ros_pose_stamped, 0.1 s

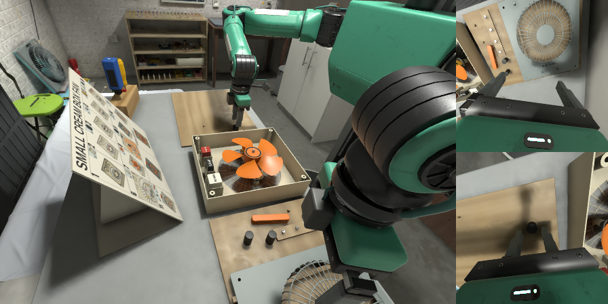R 496 -194 853, 0 0 -100, 21 98 0, 40. L 687 350 1017, 0 1 -100, 57 82 1, 110. Base. Camera 874 393 1302, -39 -64 -66, -89 45 8
right_pose: {position: {x: 0.4964, y: -0.1939, z: 0.8529}, orientation: {x: -0.106, y: -0.994, z: 0.000, w: 0.001}}
right_gripper: {position: 0.0404}
left_pose: {position: {x: 0.6870, y: 0.3501, z: 1.0170}, orientation: {x: -0.298, y: -0.954, z: -0.005, w: 0.002}}
left_gripper: {position: 0.1100}
base: {forward: 0.0000, left: 0.0000, turn_left: 0.000}

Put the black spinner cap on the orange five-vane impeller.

right_pose: {position: {x: 0.4965, y: -0.1941, z: 0.8485}, orientation: {x: -0.106, y: -0.994, z: 0.000, w: 0.001}}
left_pose: {position: {x: 0.6872, y: 0.3498, z: 1.0170}, orientation: {x: -0.298, y: -0.954, z: -0.005, w: 0.002}}
base: {forward: 0.0001, left: 0.0002, turn_left: 0.000}
